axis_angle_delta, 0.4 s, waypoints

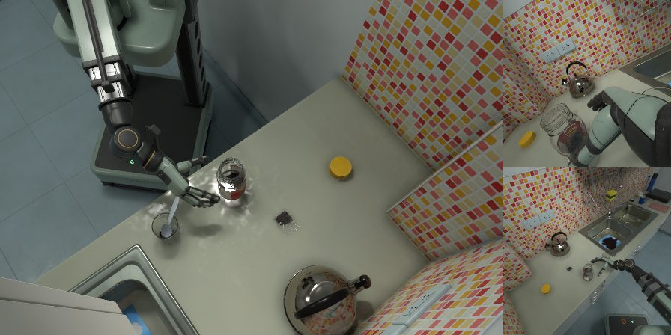R 484 397 978, -33 80 -51, 92 38 0, 96, tips 15 -12 123, 21 105 124, 4 106 126, -13 107 122. Camera 838 521 2004, -36 -2 -93, -13 99 3

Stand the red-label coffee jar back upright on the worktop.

position: 1.5 -3.7 4.4; rotation: -0.25 -0.86 0.44 0.8; thumb: 0.1 0.0 0.0; index: 0.0 0.0 0.0; middle: 0.0 0.1 0.0; ring: 0.0 0.0 0.0
